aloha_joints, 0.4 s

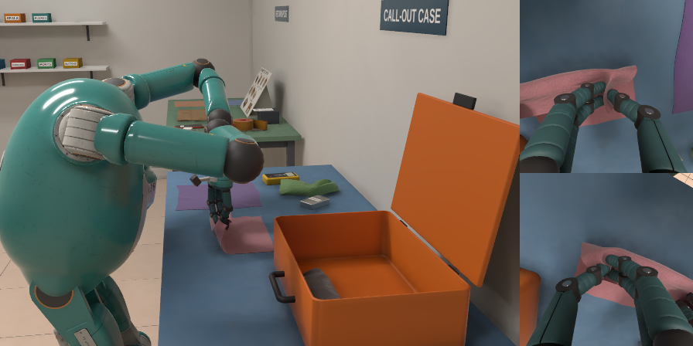R joints 87 35 -73 119 -101 92 166, 329 -16 884, 1 -1 -100, -42 91 -2, 0, tips 0 -4 146, 12 7 148, -12 7 147. L joints 101 64 -95 131 -95 69 161, 342 150 883, 0 0 -100, 29 96 0, 0, tips 0 9 146, 12 -8 148, -12 -8 148. Torso joints 464. Base. Camera 238 -1470 1419, 13 95 -27, 99 -14 -1
[1.762, 1.112, -1.665, 2.281, -1.650, 1.201, 2.815, 0.00, 0.000, 0.009, 0.146, 0.012, -0.008, 0.148, -0.012, -0.008, 0.148, 1.522, 0.618, -1.271, 2.084, -1.756, 1.607, 2.904, 0.00, 0.000, -0.004, 0.146, 0.012, 0.007, 0.148, -0.012, 0.007, 0.147, 0.464, 0.000, 0.000, 0.000]

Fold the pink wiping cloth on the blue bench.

[1.755, 1.096, -1.653, 2.186, -1.618, 1.206, 2.779, 0.00, 0.000, -0.016, 0.133, 0.012, 0.013, 0.137, -0.012, 0.013, 0.138, 1.521, 0.621, -1.260, 1.993, -1.751, 1.599, 2.888, 0.00, 0.000, 0.019, 0.132, 0.012, -0.014, 0.138, -0.012, -0.012, 0.138, 0.464, 0.000, 0.000, 0.000]
